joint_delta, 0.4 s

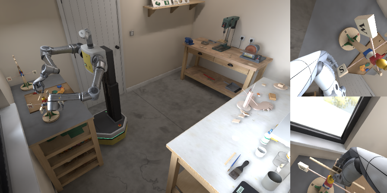R joints 103 16 -86 87 65 -86 124, 679 168 1177, 8 17 -98, 90 -43 0, 17, tips 16 35 134, 25 68 135, 6 68 135, -11 47 60. L joints 43 56 -29 80 121 -103 95, 580 276 1077, -46 -89 2, 2 1 100, 42, tips 12 -11 130, 16 -91 131, 7 -47 80, -11 -43 71. Torso joints 823. Base. Camera 797 1778 2081, -53 -61 -59, -76 65 0

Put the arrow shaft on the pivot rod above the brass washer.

R482492476502481518520485t497516495i499492498m500492497r500499500 L500500500500500500500501t499499500i500500500m500500499r500500499
